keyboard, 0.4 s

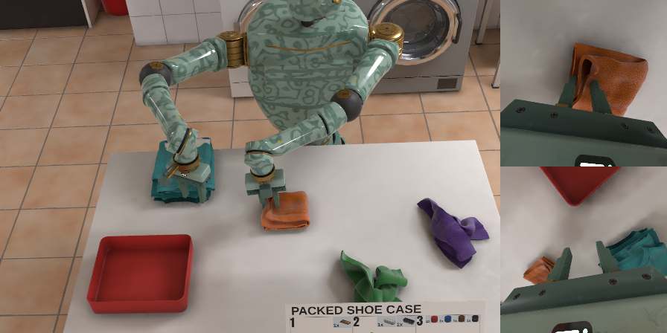R -254 1300 1202, 1 100 0, -90 0 45, 45. L -48 1422 1265, 10 100 0, 100 -10 0, 27. Base. Camera 1455, -5 71 71, 100 8 0

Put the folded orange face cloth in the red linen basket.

L> a8 r1 j4 z9
